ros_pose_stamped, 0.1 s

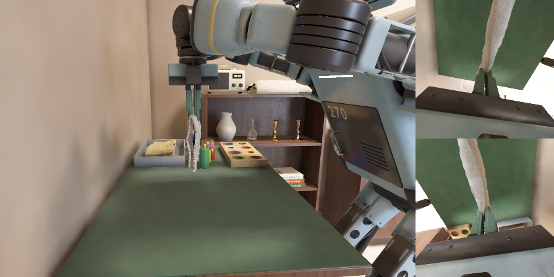R 566 -70 259, 0 -1 -100, 100 0 0, 4. L 567 104 260, 0 0 -100, -100 0 0, 4. Base. Camera 585 731 338, -8 -98 -21, -100 8 0
right_pose: {position: {x: 0.5658, y: -0.0704, z: 0.2594}, orientation: {x: 0.708, y: 0.706, z: -0.005, w: 0.003}}
right_gripper: {position: 0.0042}
left_pose: {position: {x: 0.5673, y: 0.1045, z: 0.2602}, orientation: {x: 0.708, y: -0.706, z: 0.000, w: 0.001}}
left_gripper: {position: 0.0042}
base: {forward: 0.0000, left: 0.0000, turn_left: 0.000}

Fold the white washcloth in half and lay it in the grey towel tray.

right_pose: {position: {x: 0.5656, y: -0.0700, z: 0.2592}, orientation: {x: 0.708, y: 0.706, z: -0.004, w: 0.004}}
right_gripper: {position: 0.0000}
left_pose: {position: {x: 0.5673, y: 0.1046, z: 0.2602}, orientation: {x: 0.709, y: -0.706, z: 0.000, w: 0.001}}
left_gripper: {position: 0.0000}
